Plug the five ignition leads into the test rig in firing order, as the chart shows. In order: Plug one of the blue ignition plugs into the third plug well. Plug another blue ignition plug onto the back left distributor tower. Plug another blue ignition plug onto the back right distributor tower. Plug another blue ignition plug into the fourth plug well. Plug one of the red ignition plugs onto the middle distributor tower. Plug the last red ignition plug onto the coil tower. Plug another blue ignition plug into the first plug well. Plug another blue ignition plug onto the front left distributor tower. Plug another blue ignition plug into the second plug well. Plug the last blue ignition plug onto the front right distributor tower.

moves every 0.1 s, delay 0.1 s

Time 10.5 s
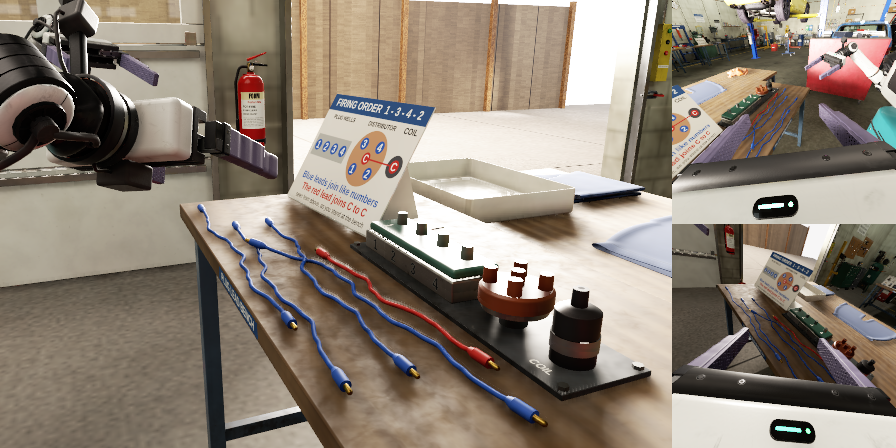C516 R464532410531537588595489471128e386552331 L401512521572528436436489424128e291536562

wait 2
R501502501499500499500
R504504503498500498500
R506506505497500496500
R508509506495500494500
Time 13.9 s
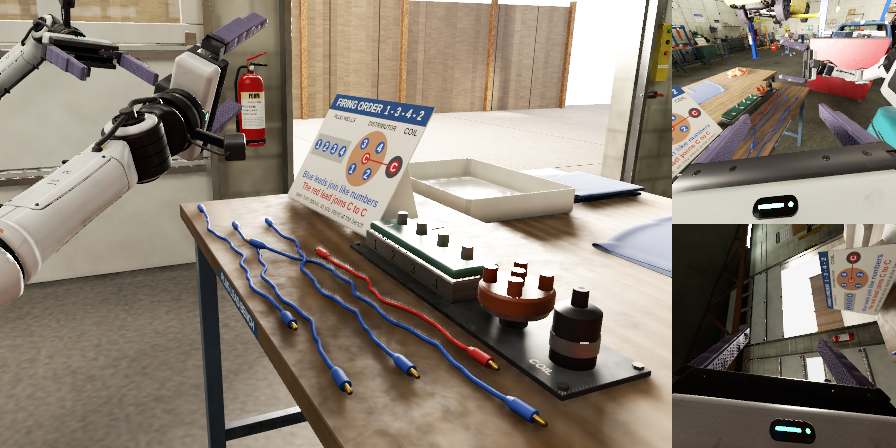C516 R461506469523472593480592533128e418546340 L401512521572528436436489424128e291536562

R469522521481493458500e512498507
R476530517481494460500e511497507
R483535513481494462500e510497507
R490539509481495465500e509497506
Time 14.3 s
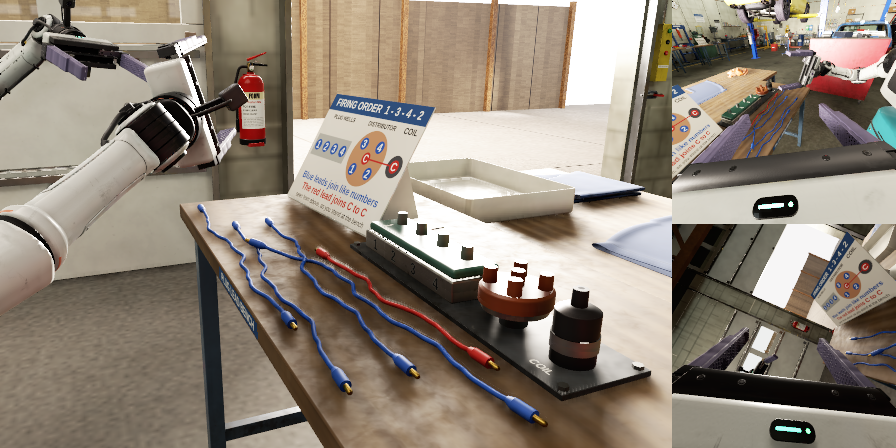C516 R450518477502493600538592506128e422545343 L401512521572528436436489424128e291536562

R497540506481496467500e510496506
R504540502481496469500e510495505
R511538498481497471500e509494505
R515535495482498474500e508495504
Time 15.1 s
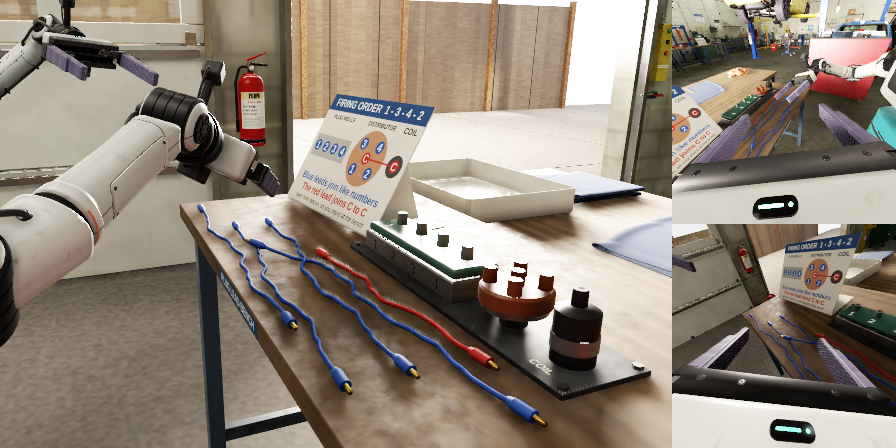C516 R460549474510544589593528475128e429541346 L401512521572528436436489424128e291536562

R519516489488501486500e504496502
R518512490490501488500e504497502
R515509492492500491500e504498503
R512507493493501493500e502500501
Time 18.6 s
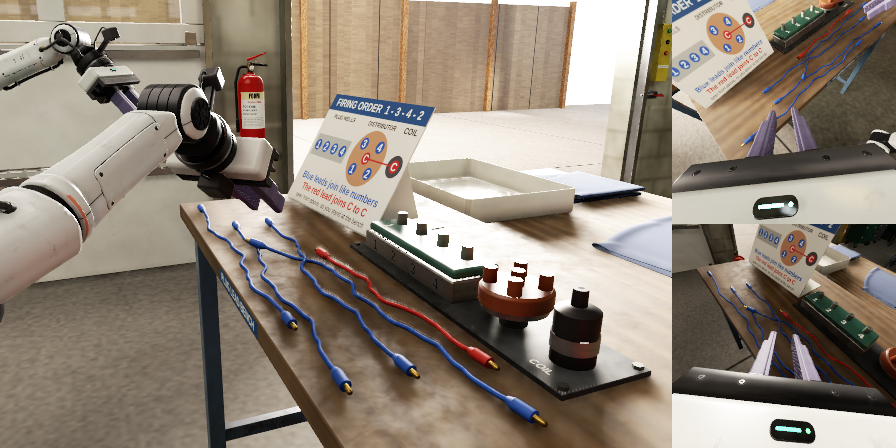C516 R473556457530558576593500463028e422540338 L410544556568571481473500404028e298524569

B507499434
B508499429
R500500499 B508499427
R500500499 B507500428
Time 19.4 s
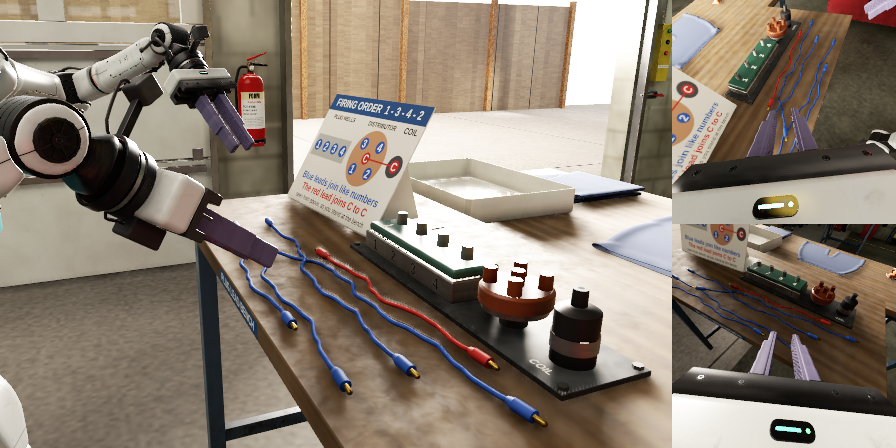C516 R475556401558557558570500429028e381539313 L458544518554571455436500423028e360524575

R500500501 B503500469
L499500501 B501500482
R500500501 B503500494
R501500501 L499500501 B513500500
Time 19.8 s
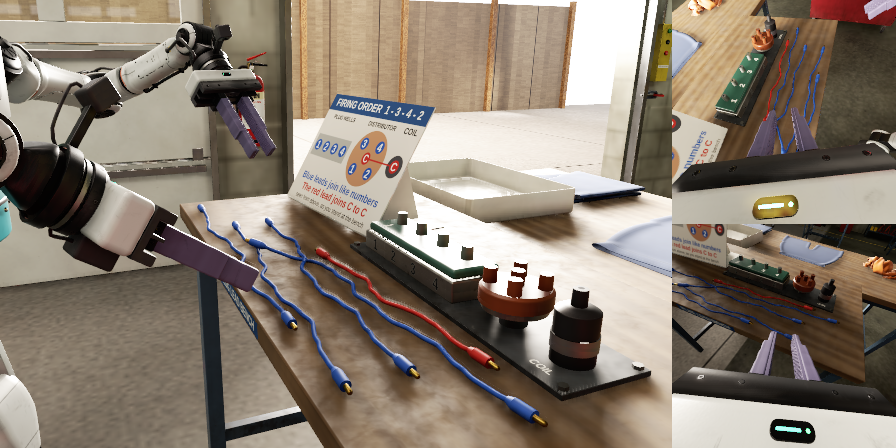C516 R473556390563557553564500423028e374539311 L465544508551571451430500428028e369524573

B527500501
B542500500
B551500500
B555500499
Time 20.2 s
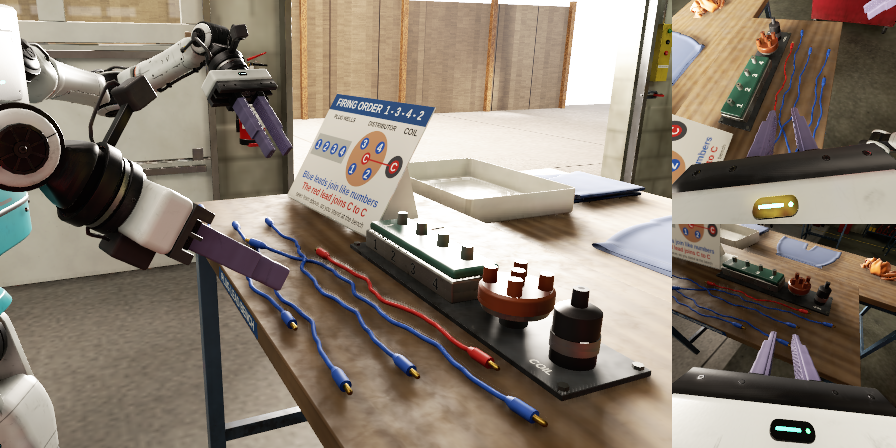C516 R487556391563557553564500423028e391540312 L478544509551571451430500428028e385524574

B552500499
B544500500
L499499500 B532500500
B516500500
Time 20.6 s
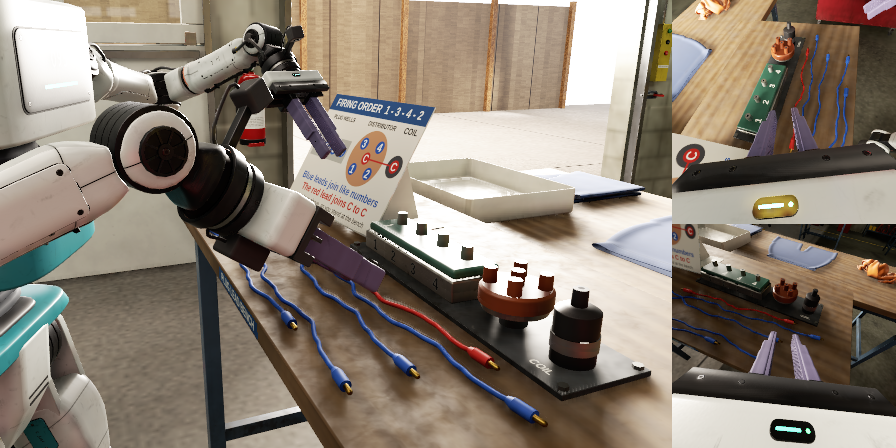C516 R509556392562558553564500423028e411540312 L500545509550571451430500428028e405524575

B505500506
R497498500 B503500520
R499499501 B507500537
L501501502 B512501552
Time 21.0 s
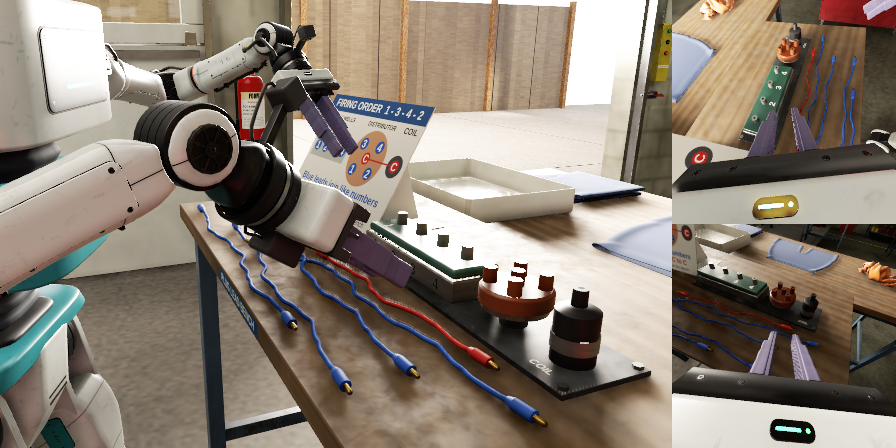C516 R513555397561557555567500426028e421540315 L500544514553571453433500425028e400524576

R501501502 B514501559
B514501559
B513500552
B510500539
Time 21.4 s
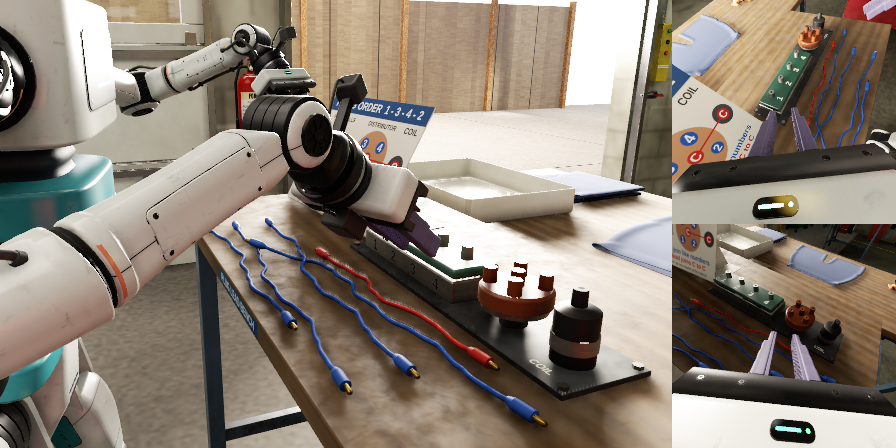C516 R525556423550558565579500439028e448540325 L491544536560571463447500415028e381524579

R500500499 B505500520
L500500499
R500499498
L501500499
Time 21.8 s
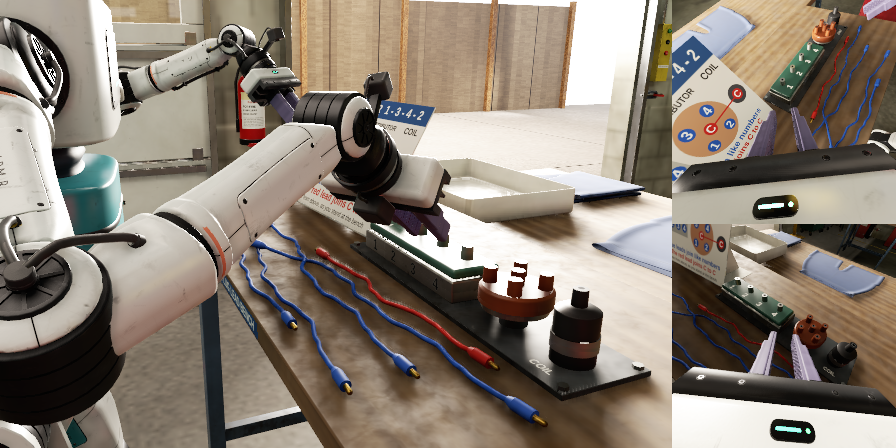C516 R527556430546558567582500443028e454540327 L488544542562571466452500412028e378524579

hold
hold
hold
hold
R499502499497498500500 L498503502502501502500
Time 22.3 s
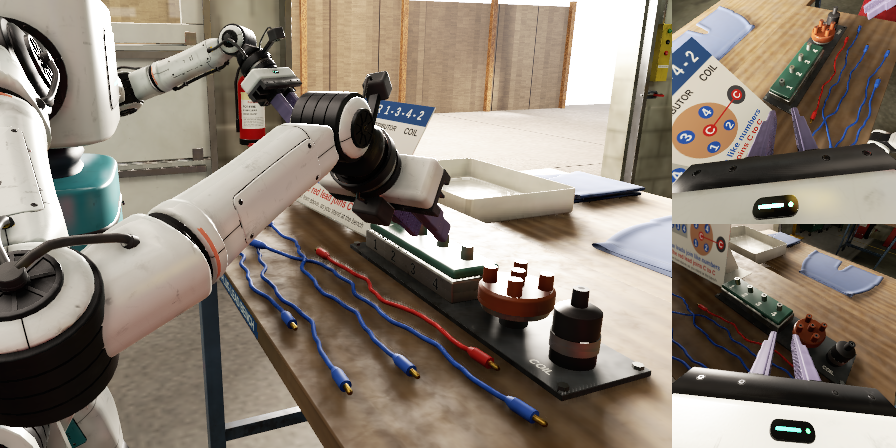C516 R528556430546557567582500443028e453540327 L488544541562571466452500412028e378524579

R498505498493496501500 L495507503505503504500
R497508496488495502500 L493510505508504507500
R496510495485494502500 L491513507510505509500
R495510495484493502500 L490514507511506509500
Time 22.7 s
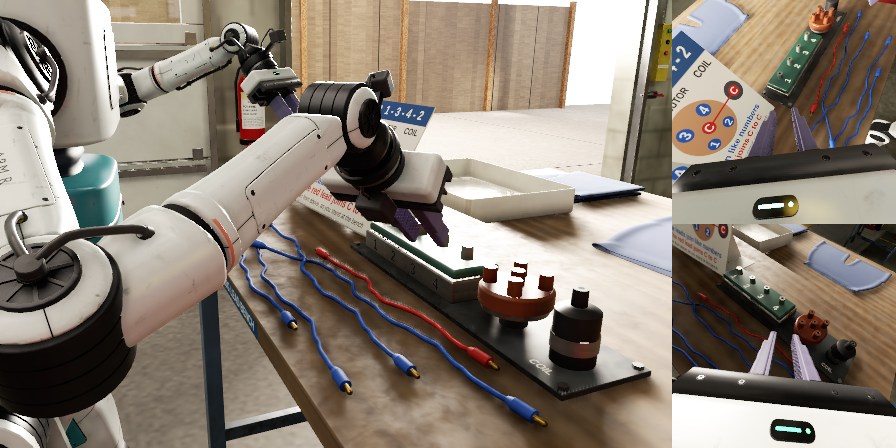C516 R526558429541567562586494449028e459538330 L486548543555578470448504415028e383525579

R495510494484492502500 L489514507511506509500
R495510494483492502500 L489513507511506510500
R496510493483492502500 L490513508511506510500
R496510493484493502500 L490514508511506510500
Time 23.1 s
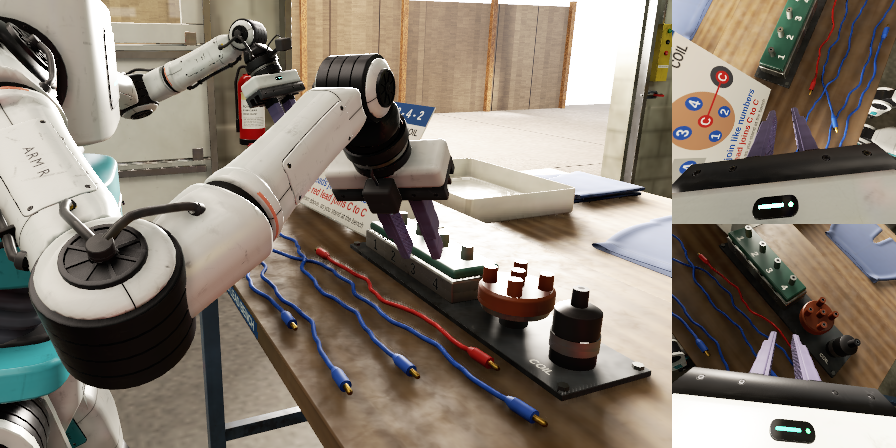C516 R524563426532582548591486462028e467537336 L481554546540589480439510421028e389526578

R495509493484493502500 L489513508511506510500
R495509493484492502500 L489513508511506509500
R496509493484492502500 L490513508511506509500
R496509493483493502500 L490512508511505510500
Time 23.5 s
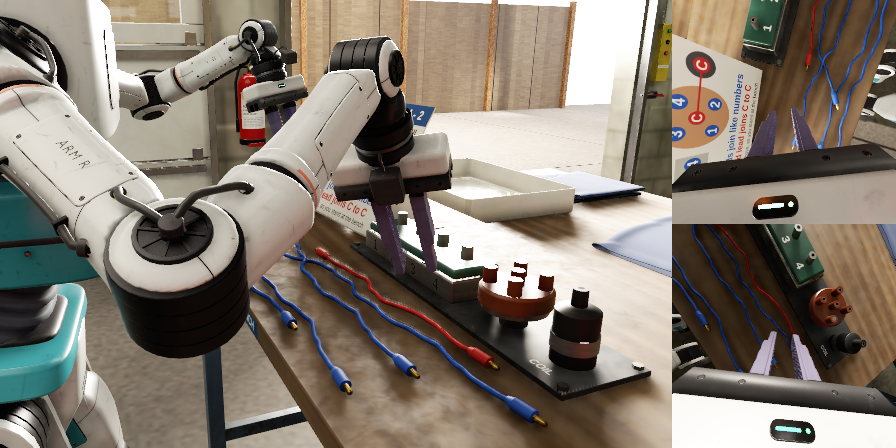C516 R522567423525592530596481477028e474536344 L476560550525596492430513429028e395526577

R496508493483493502500 L490512508511505510500e511497499
R497508493484493502500e515492517 L490512508510506509500e509492500
R496508493484493502500e514487514 L490511508510506509500e509491500
R496507493484492502500e514485514 L490511508511506510500e510492499
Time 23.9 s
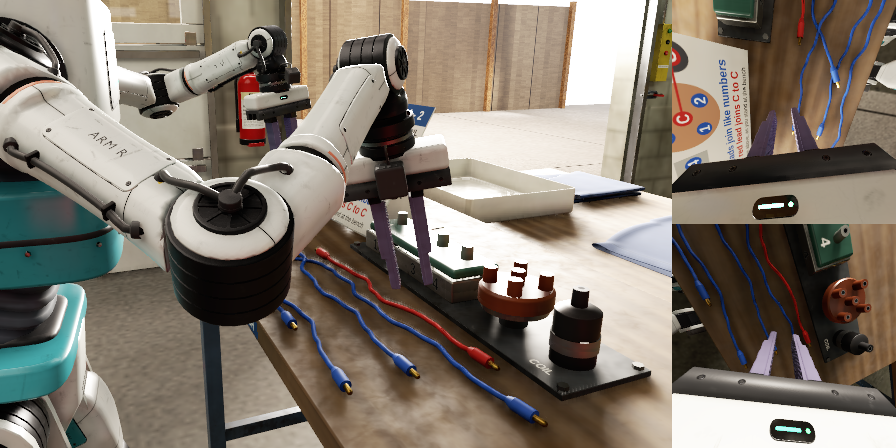C516 R521571420520598508598480493028e481532351 L472565553511599507423513438028e400523577

R497507493484492502500e513485514 L490512508511506510500e510492499
R497507493484493502500e512485515 L490511509511506509500e509492499
R496506493484493502500e511485516 L490511508511506509500e510493499
R496506492484492502500e511486516 L490511508511506509500e509492498
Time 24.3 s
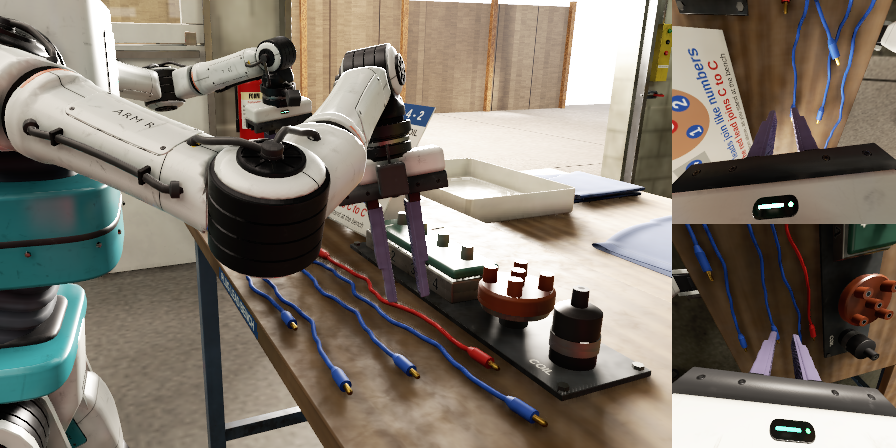C516 R519574417517597486598484509028e487526358 L467570557498597523416511448028e404520576

R497507492484492502500e510487517 L490510508510506509500e511493497
R497506493484493502500e509487518 L490510508510506510500e512495497
R497505494484493502500e509488520 L490510509511506510500e511494497
R498505494484492502500e508486520 L491510509511506509500e513493496
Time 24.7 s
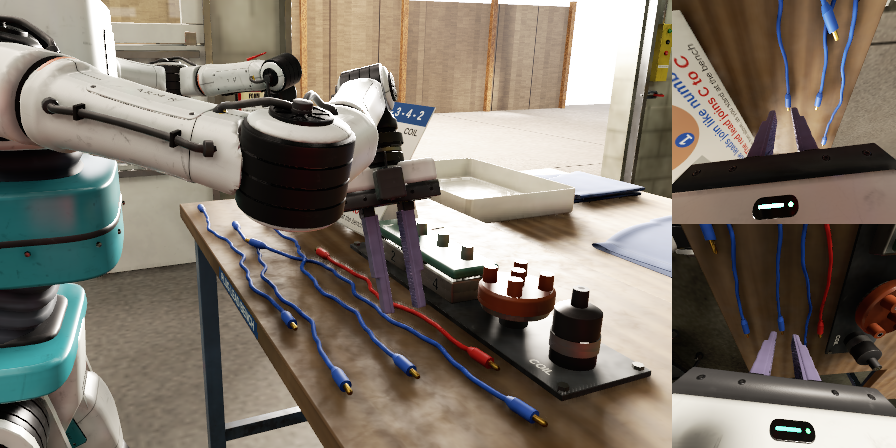C516 R518577414517592464597491524028e491520366 L463575561487591539410506457028e409517575

R498505493484492501500e507484520 L491509508510505509500e512497496
R498504494488495501500e505487516 L493507505508504507500e509499497
R499502497493497501500e503492510 L496505504505503504500e506496498
R499501499497498501500 L498502502e504498498
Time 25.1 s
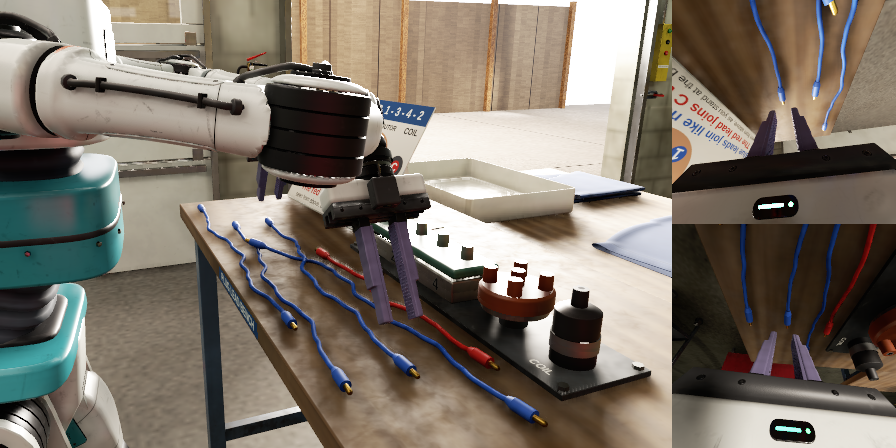C516 R517579411520583448594499534028e493515373 L460578564480583553407501464028e413516573

L499500500501500501500
R500500500500500500500
L500500500
R500502500 L500502501
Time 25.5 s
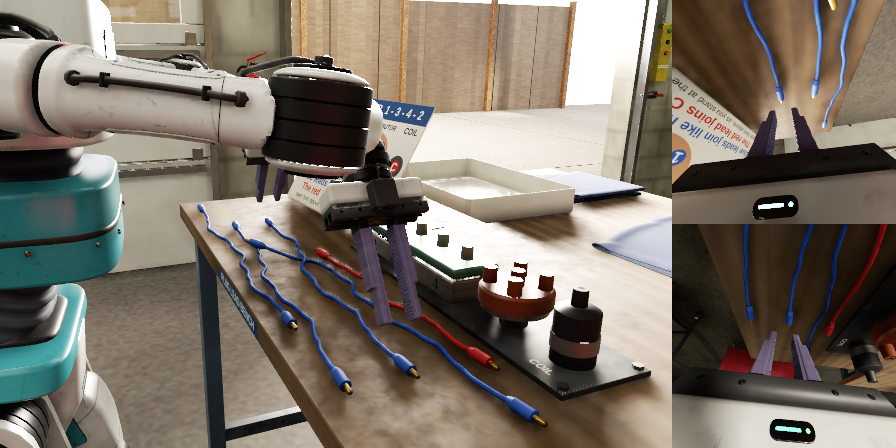C516 R517579411520582446594500535028e493514373 L459579564480582554406500465028e414516573

R502513501500497500500e501495502 L501513501500498500500e503496499
R504525502500493500500e502492505 L501525500500496500500e507495497
R504528502500494500500e501494506 L501528499e506498498
R503526501500497500500e501498506 L500526500499498499500e506499497
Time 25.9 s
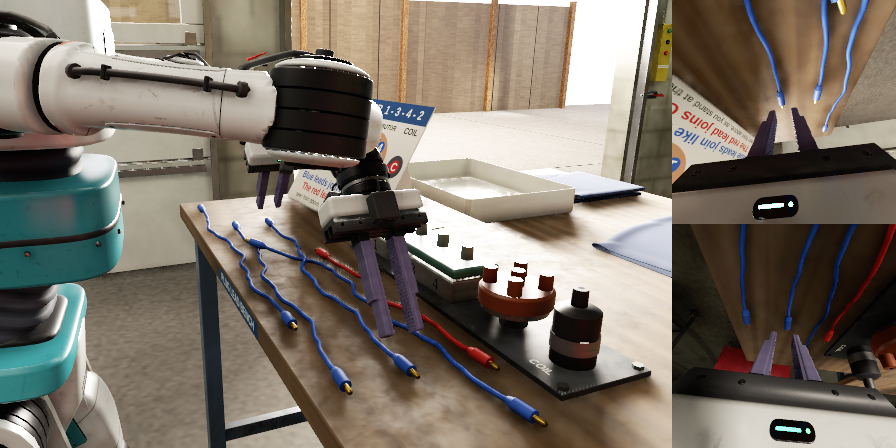C516 R518586411523582447591500541028e494512375 L459586564477582553408500462028e416515572

R501519501e501498505 L500519500e504498498
R500512501501499500500e501498503 L500511500e503499498
Re500498501 L500505500e502499499
R500501500
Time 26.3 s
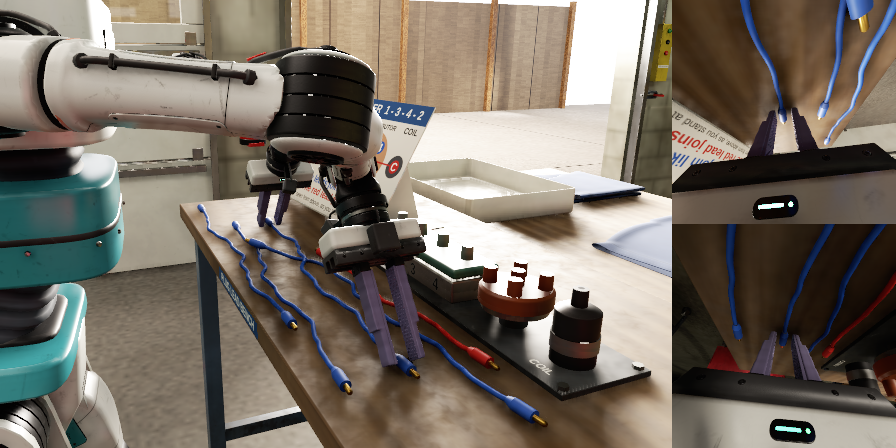C516 R518593411525582448590500543028e494512377 L459593564477582553408500460028e418514571

L500501500500500500500
hold
R500501500500500500472 L500501500500500500472
hold
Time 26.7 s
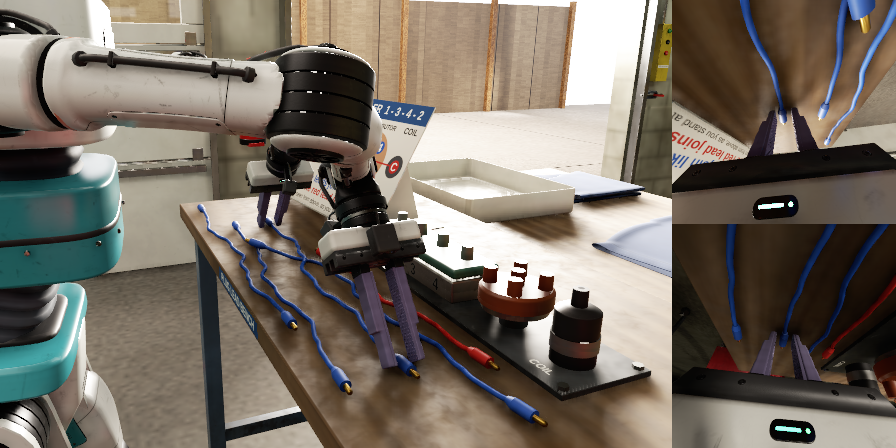C516 R518593411525582448590500543028e494512377 L459593564477582553408500460028e418514571

hold
hold
hold
hold
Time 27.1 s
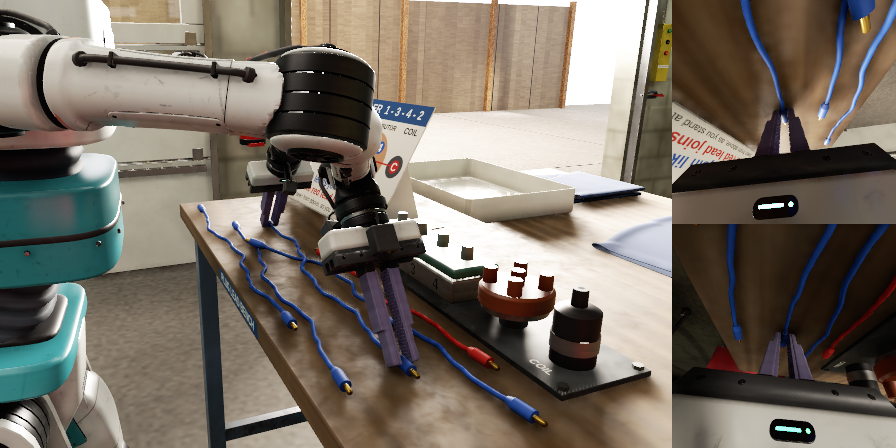C516 R518593411525582448590500543014e494512377 L460593564477582553408500460014e418514571

hold
hold
R502491500503501501500 L501491499498499499500
R503480500505503502500 L503480498495498498500
R505467499508505503500 L505467497492496496500
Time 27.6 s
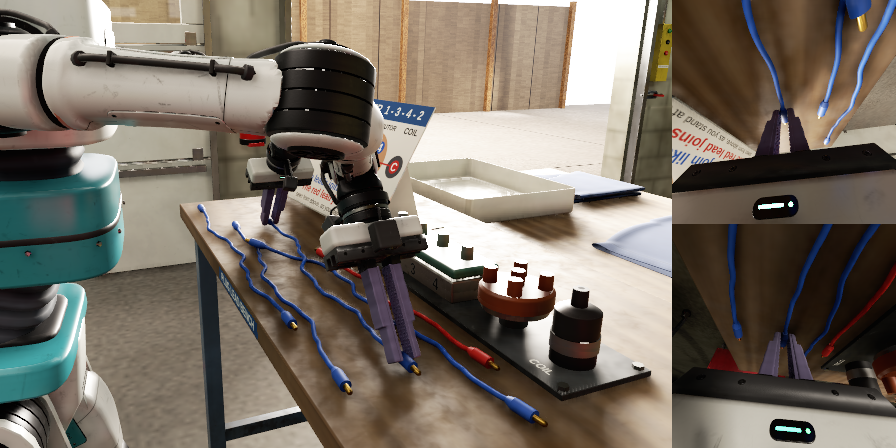C516 R519589412522584451591500541014e494509374 L460589564478584549409500459014e416512572

R506460499511506504500 L506460495490494495500
R508461501513508505500 L509461491488492493500
R510467502514509505500 L512466489487491492500
R512474503514509504500 L514474487487491492500
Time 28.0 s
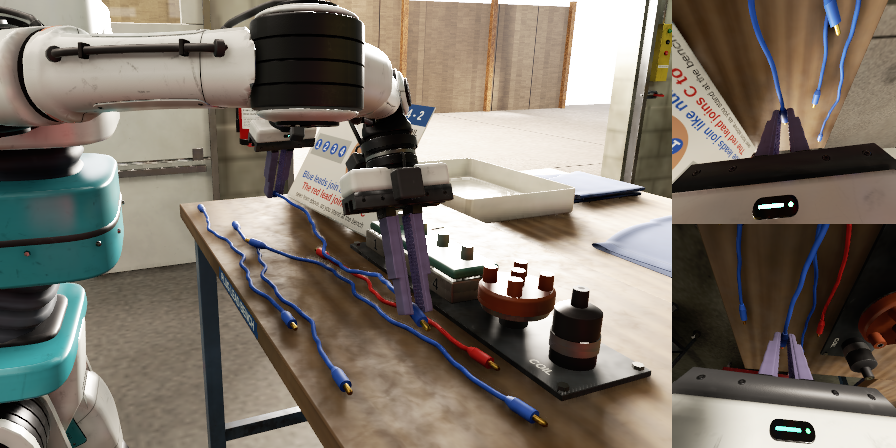C516 R522573412512593466595499530014e491502364 L464572560483593531414501449014e410506575

R513479504515510503500 L515480485488491491500
R513483505515510502500 L516483484488490491500
R514485506515509502500 L517484484488491491500
R514485506515509502500 L518484484489491490500
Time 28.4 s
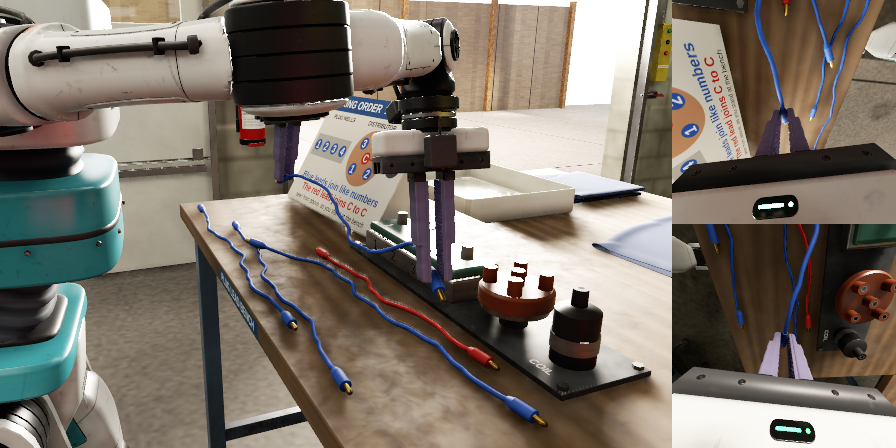C516 R528564414504599487599498515014e489501357 L471564554493599512422502437014e408504576

R514485506515510501500 L519484483489490489500
R515484506514510501500 L520484482489490489500
R516484507515510501500 L521485481489491489500
R517485508515510500500 L522485480490491489500
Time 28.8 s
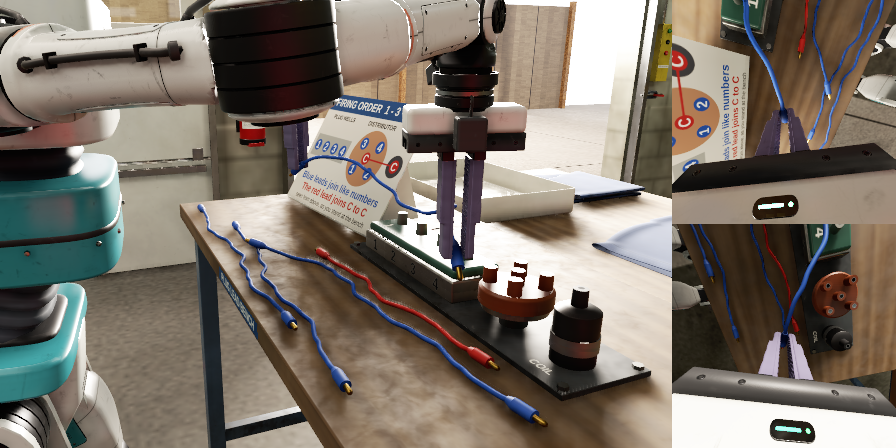C516 R535557417502600509600498500014e487501353 L480557546509600495433502426014e406504577

R518486507515510499500 L523485479490491489500
R519485508515510498500 L525485479491490488500
R520485509515510498500 L526485478491490487500
R520486509514510497500 L528486477492490487500e500499500
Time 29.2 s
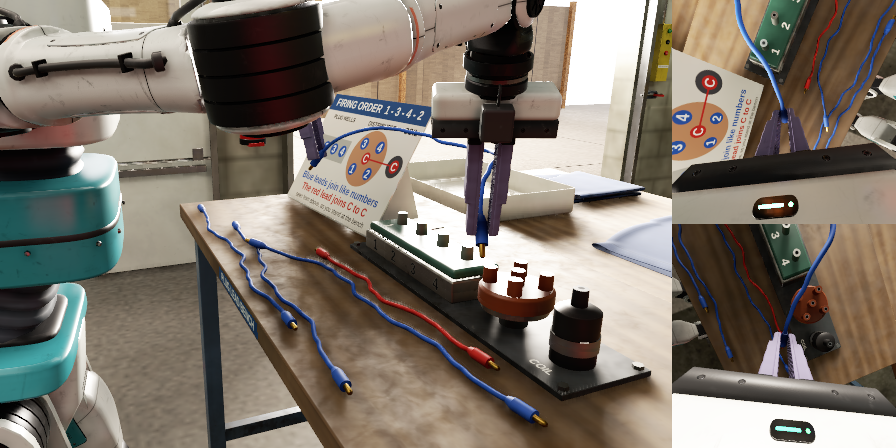C516 R543551420507595531599498484014e485502350 L491550536527595484445502416014e406504577

R521487510514511497500 L531487476492490487500e505497498
R522488513514511497500 L535488472493490487500e512502496
R523490515514510496500 L538490469493490488500e519504493
R523493518512510496500 L541495467494491488500e524503490
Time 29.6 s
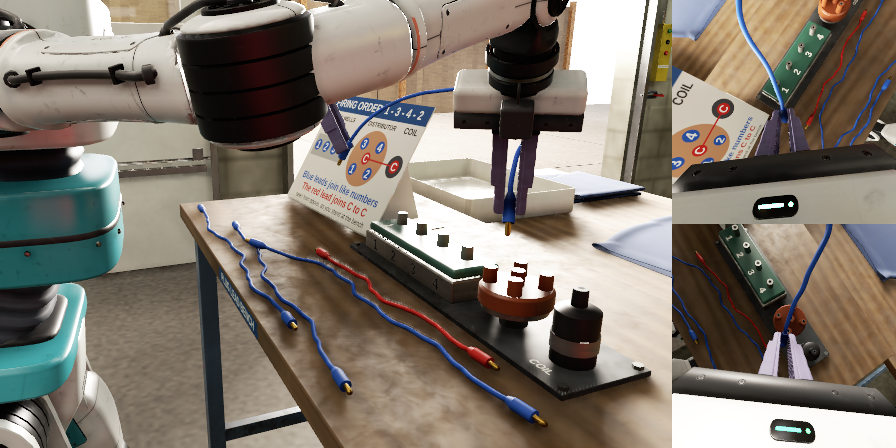C516 R553545426517586548595499468014e484504348 L506545524547586480459501409014e411504575

R521498520511509497500 L542499467495492489500e528504487
R519501522509507496500 L541502467496493491500e532504483
R517503522507507496500 L541505467498493492500
R517504523506507497500 L541507467498494493500
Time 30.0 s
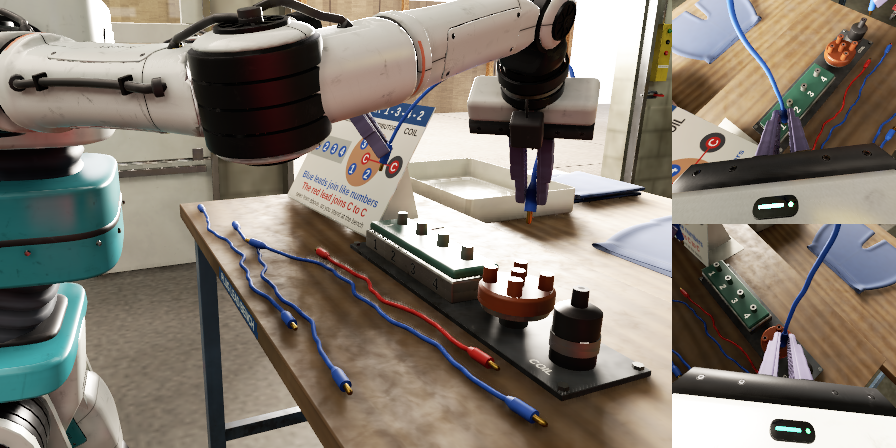C516 R562546435528578556590500456014e486507351 L524546509560578481470500405014e425506567

R516505523506506497500 L540507468498494493500
R513509522507505496500 L538511469498494492500
R509513520508505495500 L534515469498495490500
R500522517511504494500e494516490 L522523473498497487500
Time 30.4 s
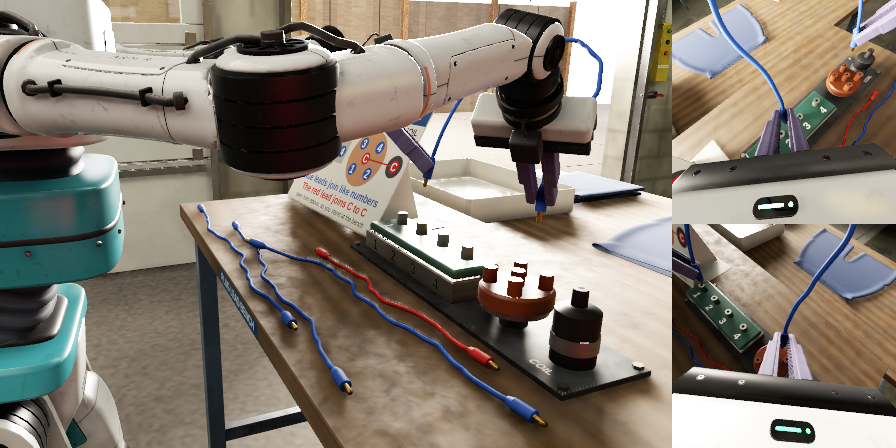C516 R568550445537570561586500449014e487512354 L541550495570570484478499402014e438511556

R492528513512502493500 L509529479498498486500
R489524508510500493500 L501525486498500488500
R492515504507500495500 L499517491498500492500
R496507502 L499509497499500496500
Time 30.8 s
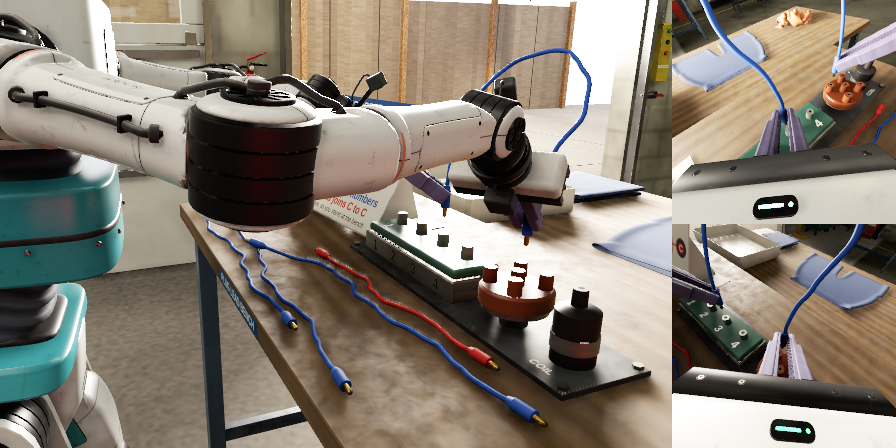C516 R564559449544556570585499447014e483519348 L543561487581556483480500402014e437523554

R498503500501499500500
hold
hold
hold
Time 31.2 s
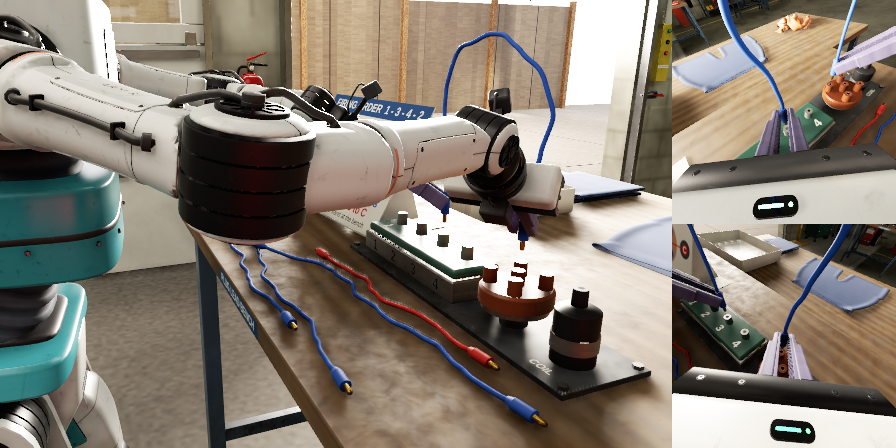C516 R564560449543556571585500448014e482520347 L543561487582555483479500402014e437524555

hold
hold
hold
hold
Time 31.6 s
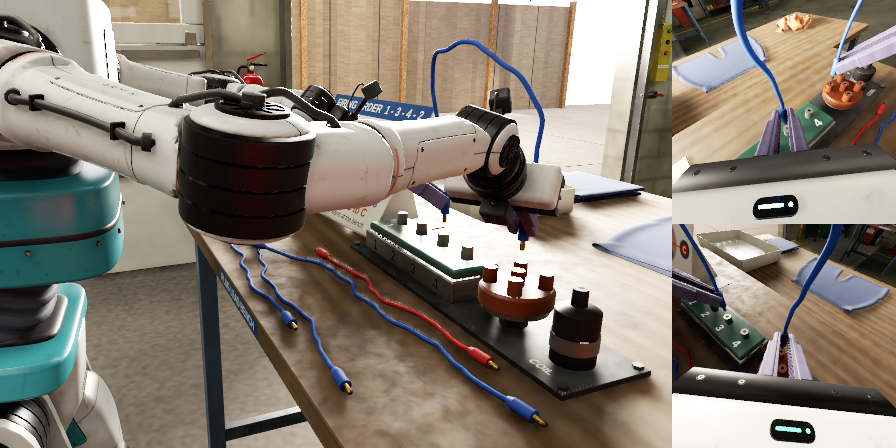C516 R564560449543556571585500448014e482520347 L543561487582555483479500402014e437523555

hold
hold
hold
hold
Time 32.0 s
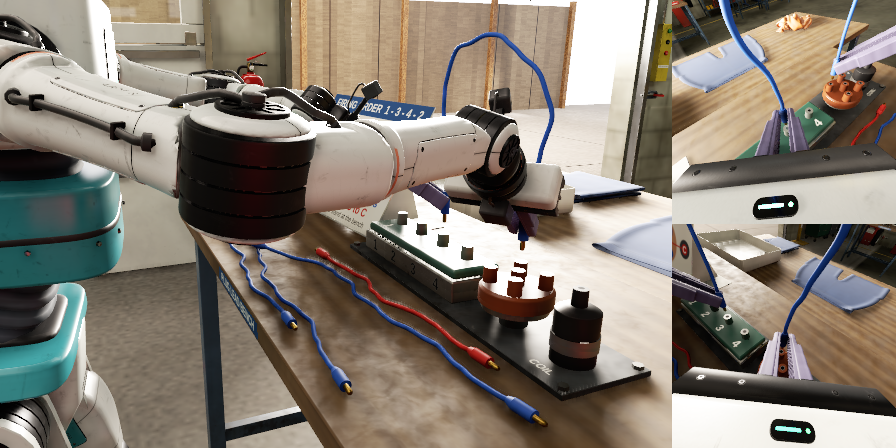C516 R564560449543556571585500448014e482520347 L543561487582555483479500402014e437523555

hold
hold
hold
hold
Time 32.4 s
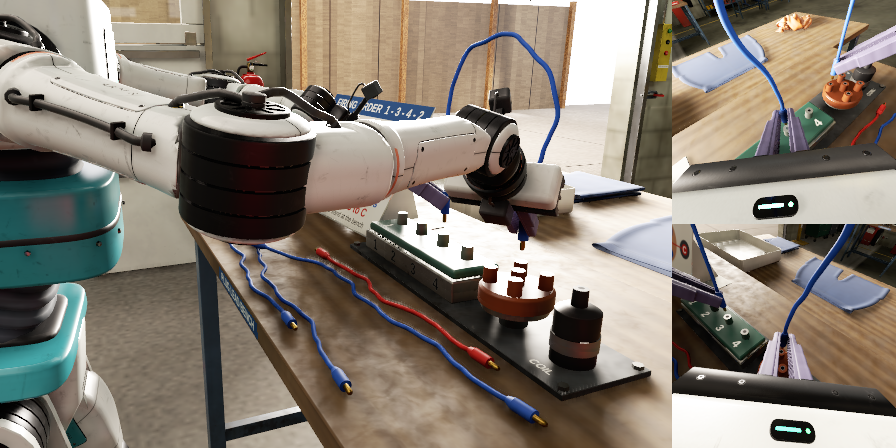C516 R564560449543556571585500448014e482520347 L543561487582555483479500402014e437523555

R501503501 L500503499
R501506501 L500507499500500501500
R501507501 L500509500
R500507500 L500508500e501500499
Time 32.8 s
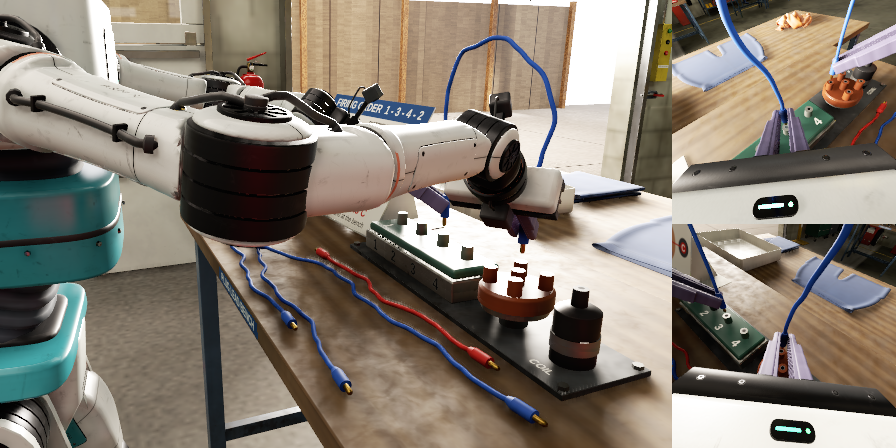C516 R564562449543556571585500448014e483521348 L543564487581556483479500402014e437525554

R500506500 L500507500
R500507499 L500506500
R500508500 L500508500
R500508500 L500509500
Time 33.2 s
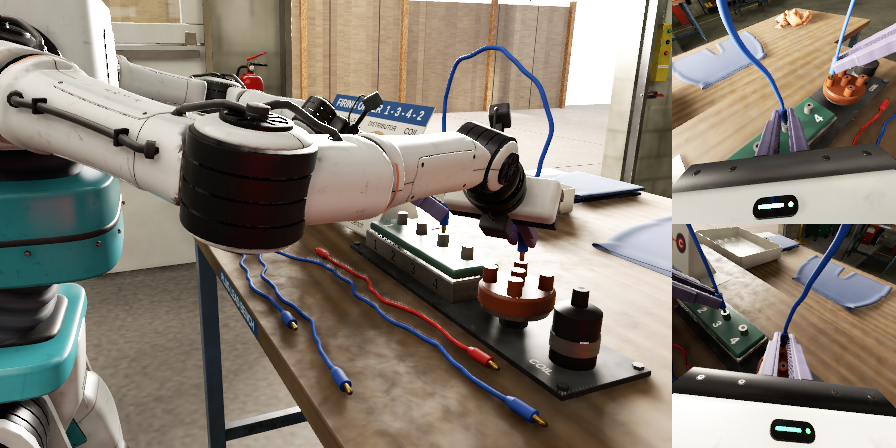C516 R564565449543556571585500448014e482522348 L543567487581556483480500402014e437525554

R500510500500501500500 L500509500
R501511500 L500511500
R501510500
hold
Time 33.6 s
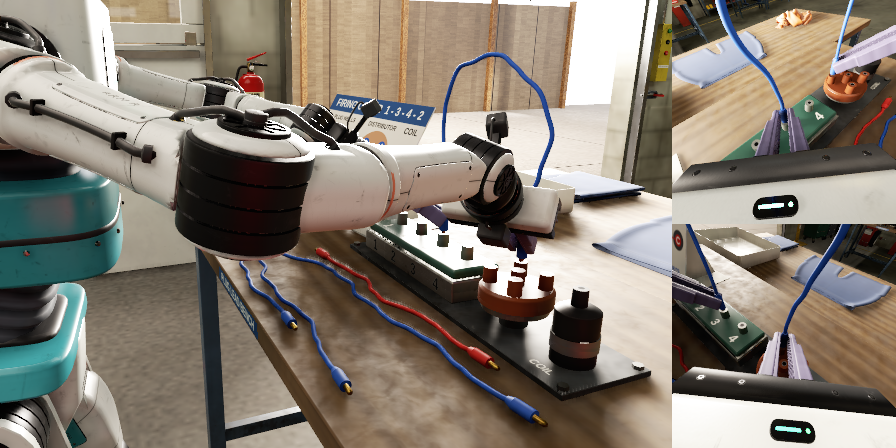C516 R564567449544555571585500447014e482523348 L543568487582555483480500402014e437527554

hold
R500510500500500500500 L500511500500500500500
R500514500501500499500 L500515500500500499500
R500516500 L500516500500500501500
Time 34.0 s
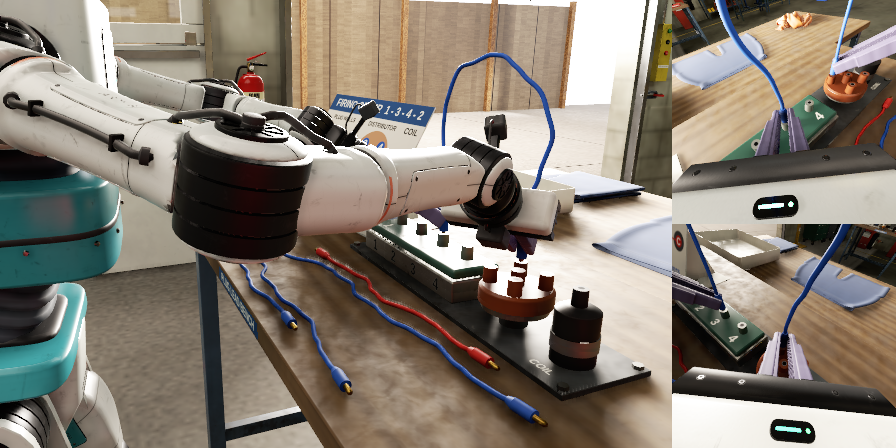C516 R564567449546552572585499447014e481524347 L542569487584552483480500402014e436529554

R501517500498499502500 L500517501
R501516500496499504500 L500517500501500506500
R501516500495500504500 L500517500501500507500
R501514500495500504500 L500514500501500507500
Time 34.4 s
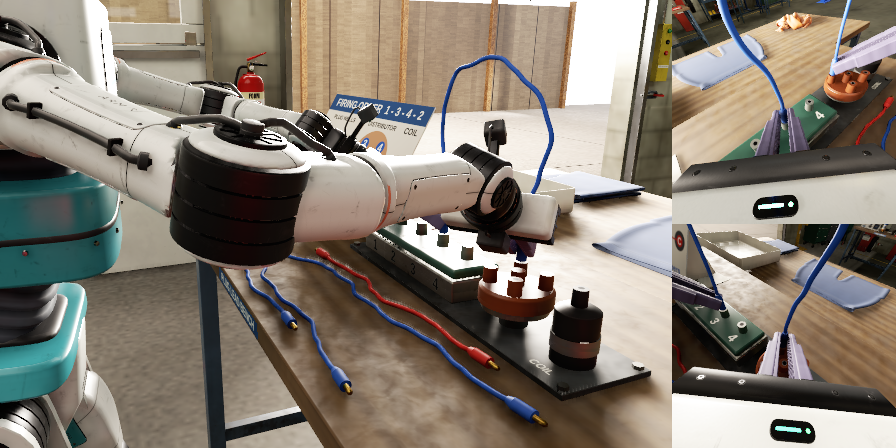C516 R564568449545554572585499447014e482524348 L543570487582554483479500402014e436529553

R500512500495500504500 L500512500501500506500
R500508500497500502500 L500508500500500504500
R500503499499500501500 L500504501500500502500
R500500499500500501500 L499501501500500501500
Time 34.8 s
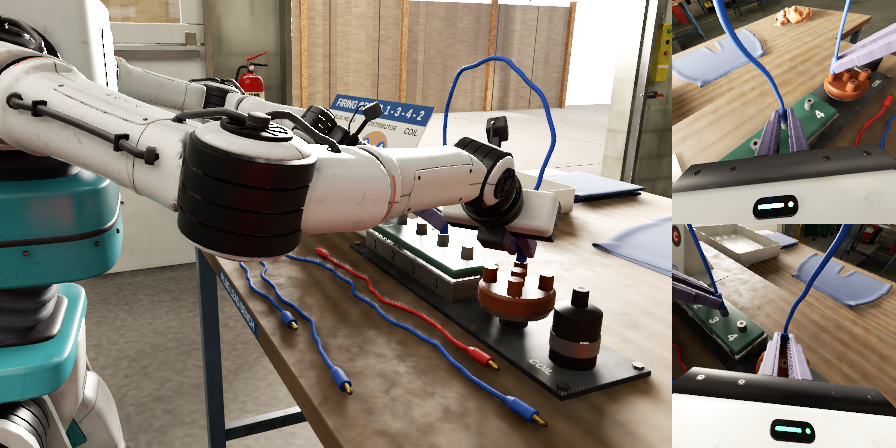C516 R564568449544556570585500447014e482523348 L543570487581556483479500402014e437528553

R500498499500500500500 L499499501500500500500
hold
R500498499500500500500 L499498500
hold
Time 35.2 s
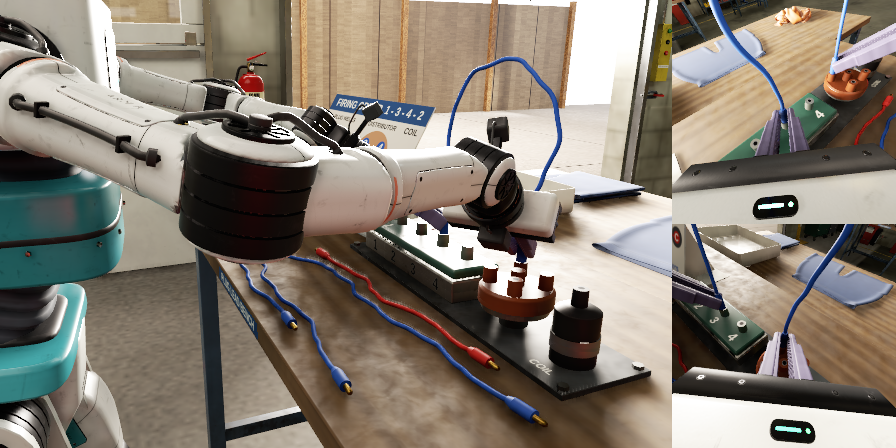C516 R564568449544556571585500447014e482523348 L543570487581556483479500402014e437528554

hold
hold
hold
R500498500500500500514 L499498500500499500514
hold
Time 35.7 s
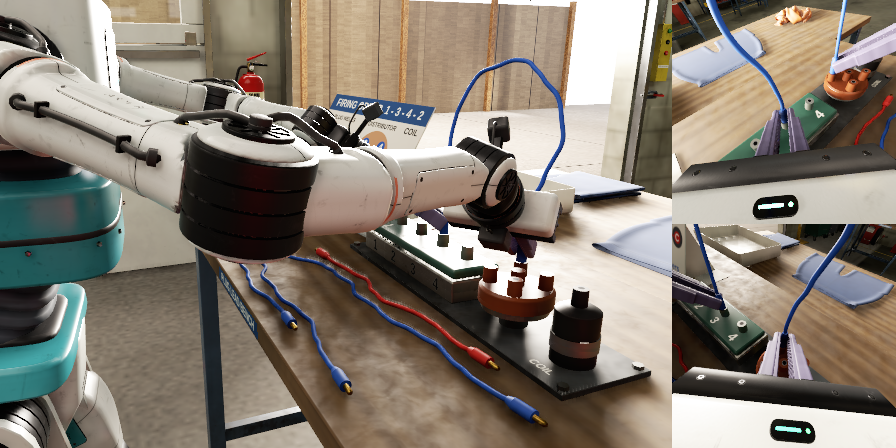C516 R564568449544556571585500447014e482523348 L543570487581556483479500402014e437528553

L499498500500500500500
hold
hold
hold
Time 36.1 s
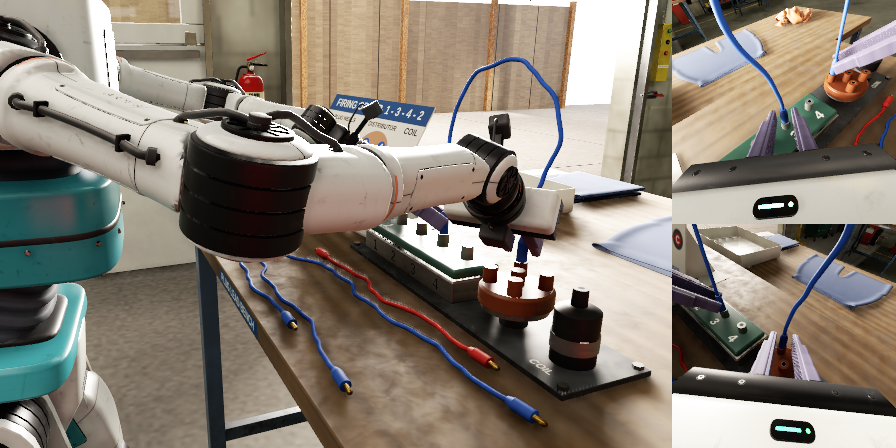C516 R564567449544555571585500447028e482523348 L542569487581556483480500402028e437527554

R499501498 L499501501
R495499493 L493499502
R490497486 L485498503e493496509
R483495478498499500500 L476496504501500501500
